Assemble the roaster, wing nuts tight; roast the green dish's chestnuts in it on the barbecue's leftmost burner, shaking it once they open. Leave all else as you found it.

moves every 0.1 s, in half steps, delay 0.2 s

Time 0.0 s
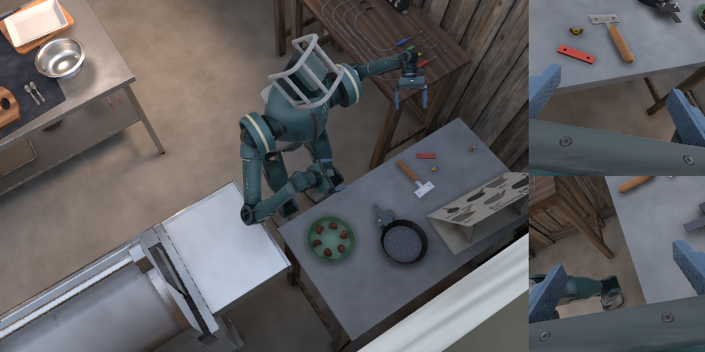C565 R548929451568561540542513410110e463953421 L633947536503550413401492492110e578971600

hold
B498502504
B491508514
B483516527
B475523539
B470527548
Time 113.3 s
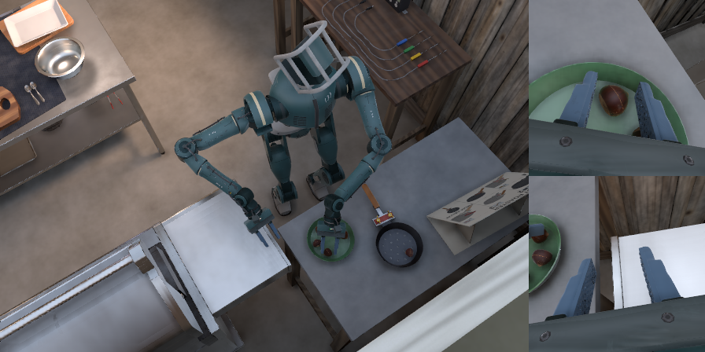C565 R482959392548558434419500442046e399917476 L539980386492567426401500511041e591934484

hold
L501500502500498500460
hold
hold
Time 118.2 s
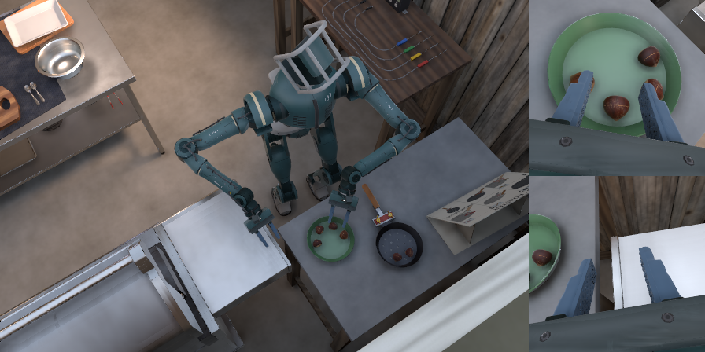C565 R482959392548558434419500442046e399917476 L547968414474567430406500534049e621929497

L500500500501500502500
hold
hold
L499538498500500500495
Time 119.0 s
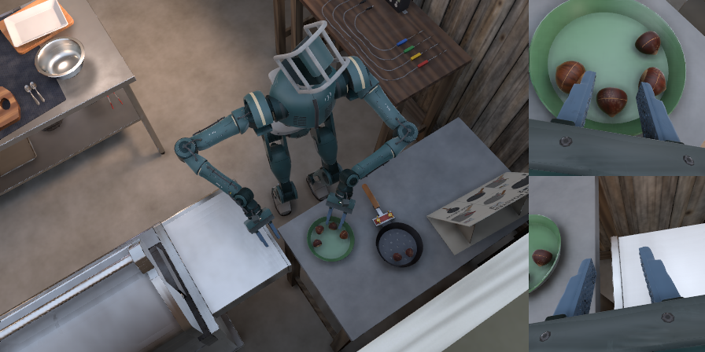C565 R482959392548558434419500442046e399917476 L545978413473567431407500536044e619933497

L500510500
hold
L500500500500500500460
L500498500500500500460
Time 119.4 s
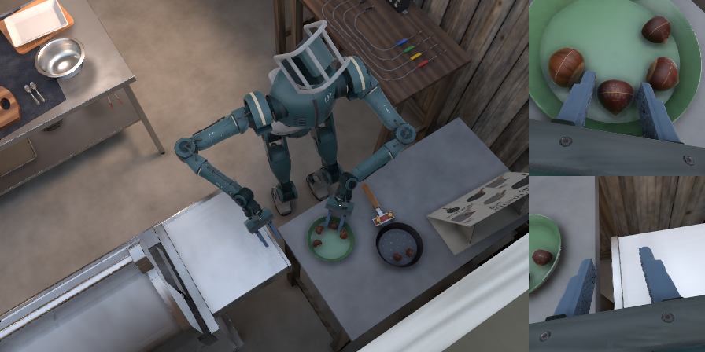C565 R482959392548558434419500442046e399917476 L545984413473567431407500536044e618937498

L500498500500500500460
L500500500500500500490
L500500500500500500490
L500500500500500500490
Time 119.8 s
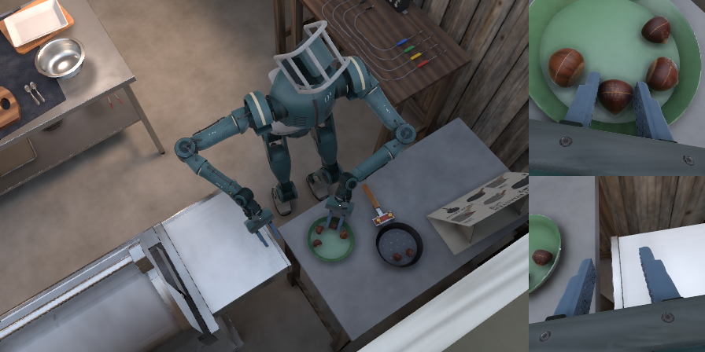C565 R482959392548558434419500442046e399917476 L545984413473567431407500536035e618937498

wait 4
L503458500
L507420499500498500500
L525422495502492499500
L547448487502486499500e521462506
L574472480503478500500
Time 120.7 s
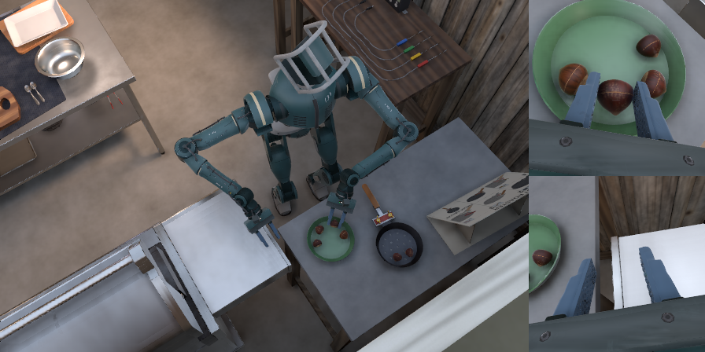C565 R482959392548558434419500442046e399917476 L546973413474567430406500535035e620933497

L595490476504470502500
L602498475503468500500
L604502476504468499500
L604502476504468499500
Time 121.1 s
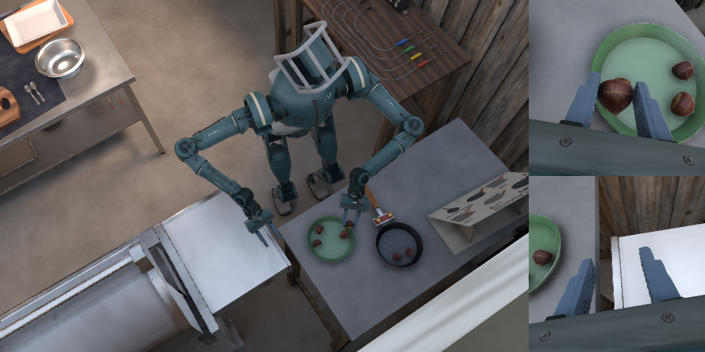C565 R482959392548558434419500442046e399917476 L564968409487568428401499517035e624928500

L604500476504468499500e512490511
L603500477504468499500e510488509
L603502477504468499500e505490503
L603502477504468499500
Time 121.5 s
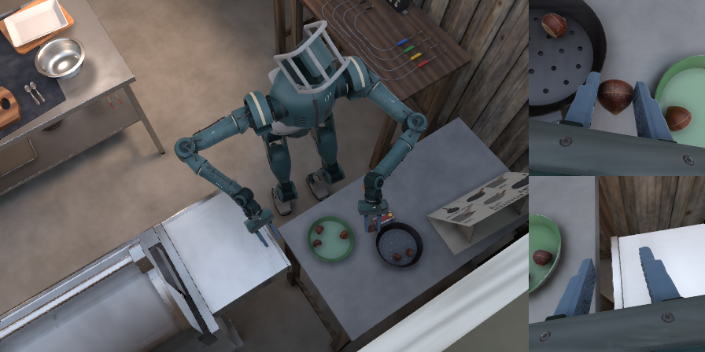C565 R482959392548558434419500442046e399917476 L586968404504571430400499493035e628927503

L603500477503468500500
L599504478503468500500
L590514480504472499500
L561540486503480500500
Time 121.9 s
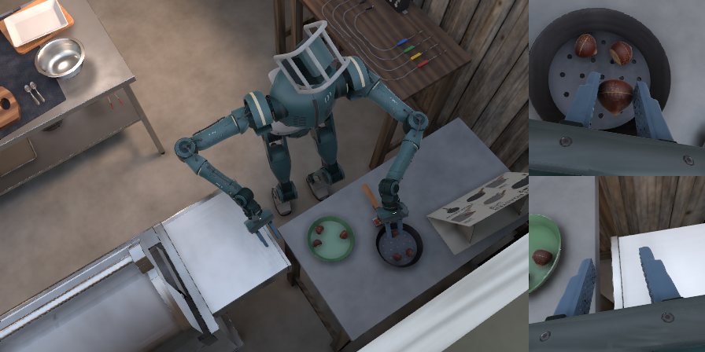C565 R482959392548558434419500442046e399917476 L609968399521573435405499469035e629925504

L532564494500490500500
L512568498500496500500
L502558499500500500510
L498534501500500500507
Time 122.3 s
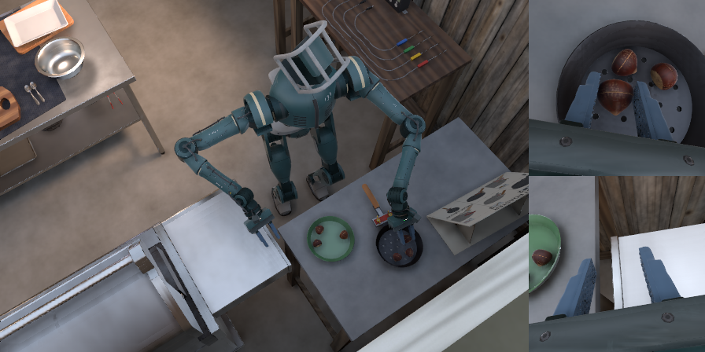C565 R482959392548558434419500442046e399917476 L621978397528574439409500458035e626928502

hold
L500500500
hold
hold
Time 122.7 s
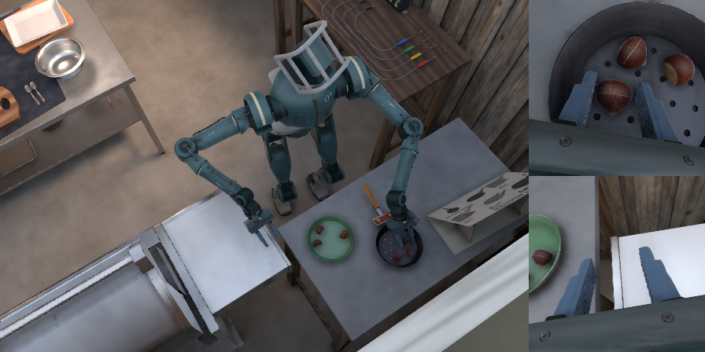C565 R482959392548558434419500442046e399917476 L621984397529574439410500457042e625932502

hold
L497458500
L493420501500500500508e510458497
L471418506499500498500
L444446510
L412472513499498498500
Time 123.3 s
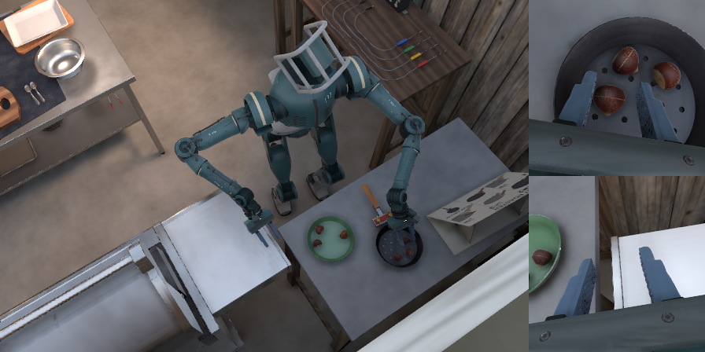C565 R482959392548558434419500442046e399917476 L620975397528574439410500457042e626928502

L389492517497496497500
L379500520496496498500
L377502521496498498500
L379502523
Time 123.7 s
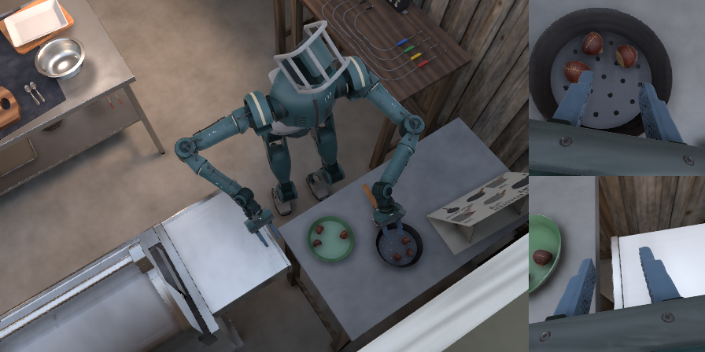C565 R482959392548558434419500442046e399917476 L602968400531573438410501456050e623925498

L379502523499498498500e438504460
L379502520496496498500e430500459
L379502520496496498500
L379502520496498498500
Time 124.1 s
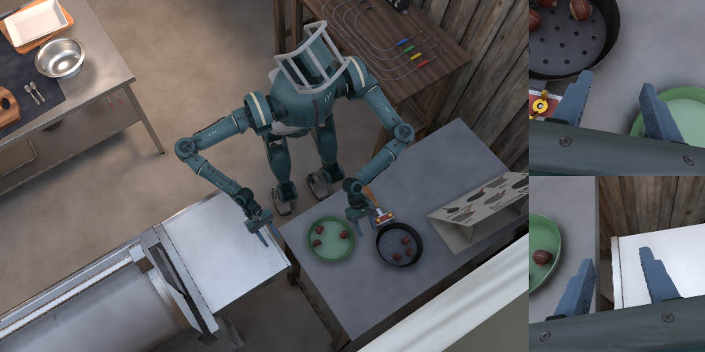C565 R482959392548558434419500442046e399917476 L576968404532571437411500455050e612927491

L379502520497498497500
L377500521497498497500e399480469
L386500519497498500500e403480477
L432500512497498500500e440496490
